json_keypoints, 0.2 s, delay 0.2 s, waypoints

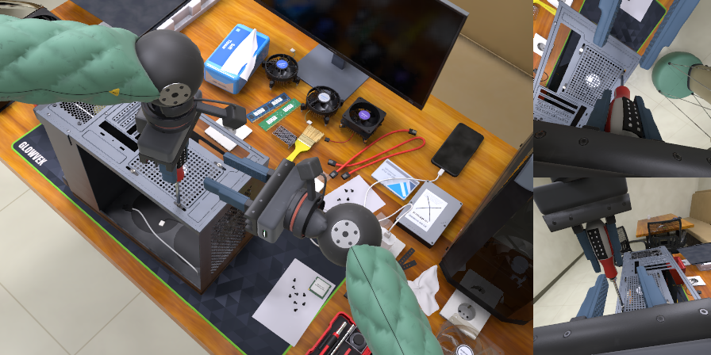R 550 -465 432, 57 81 -11, 82 -58 0, 42. L 566 -396 434, 1 0 -100, -93 38 -1, 31. Camera 109 -434 1139, 52 -12 -85, -8 -99 9
{"right": {"points": [481.5, -562.3, 445.4, 524.6, -446.7, 432.4, 575.7, -482.7, 432.5]}, "left": {"points": [565.5, -396.5, 553.8, 542.6, -386.5, 433.7, 589.9, -405.9, 433.9]}}

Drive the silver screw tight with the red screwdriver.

{"right": {"points": [480.5, -562.6, 445.9, 523.7, -447.1, 432.4, 574.8, -483.1, 432.9]}, "left": {"points": [564.9, -396.3, 547.6, 548.9, -384.7, 427.4, 583.1, -408.0, 427.7]}}
